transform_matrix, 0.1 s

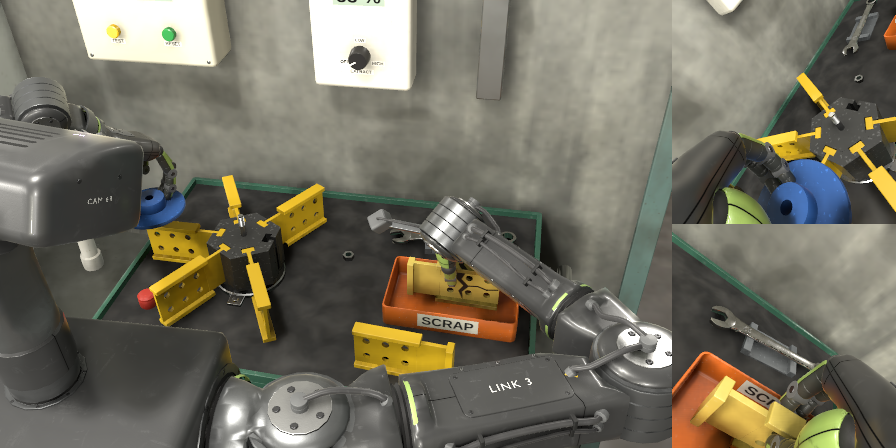R 502 -334 1017, 8 -1 -100, 99 -15 8, 0, tips 15 38 124, 24 53 125, 6 54 125, -11 43 56, -22 42 51. L 487 131 1137, 0 0 -100, -83 56 0, 39, tips 15 -20 124, 24 -74 125, 7 -74 125, -10 -43 56, -22 -42 51. Base. Camera -324 -349 1762, 77 18 -62, 18 -98 -6
right matrix: 0.149 0.986 0.079 0.502 0.989 -0.148 -0.007 -0.334 0.005 0.079 -0.997 1.017; gripper: 0.000; thumb: 0.015 0.038 0.124; index: 0.024 0.053 0.125; middle: 0.006 0.054 0.125; ring: -0.011 0.043 0.056; little: -0.022 0.042 0.051
left matrix: -0.555 -0.832 0.001 0.487 -0.832 0.555 -0.002 0.131 0.001 -0.002 -1.000 1.137; gripper: 0.039; thumb: 0.015 -0.020 0.124; index: 0.024 -0.074 0.125; middle: 0.007 -0.074 0.125; ring: -0.010 -0.043 0.056; little: -0.022 -0.042 0.051
base: 0.000 0.000 0.000

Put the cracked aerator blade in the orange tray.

right matrix: 0.149 0.986 0.079 0.502 0.989 -0.149 -0.007 -0.334 0.005 0.079 -0.997 1.017; gripper: 0.002; thumb: 0.015 0.036 0.124; index: 0.024 0.055 0.125; middle: 0.006 0.056 0.125; ring: -0.011 0.043 0.055; little: -0.021 0.041 0.052
left matrix: -0.555 -0.832 0.001 0.487 -0.832 0.555 -0.002 0.131 0.001 -0.002 -1.000 1.138; gripper: 0.024; thumb: 0.016 -0.039 0.120; index: 0.023 -0.064 0.123; middle: 0.007 -0.064 0.122; little: -0.021 -0.041 0.051
